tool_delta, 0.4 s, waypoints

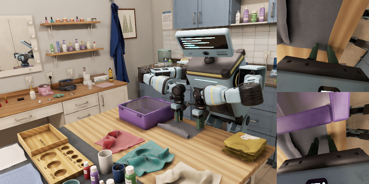R 235 598 1363, 0 100 1, 77 0 64, 29. L 344 599 1234, 0 100 -1, 77 1 63, 29. Base. Camera 619, -2 27 96, 100 7 0

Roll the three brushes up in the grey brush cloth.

R500499507 L500499507 B500500500
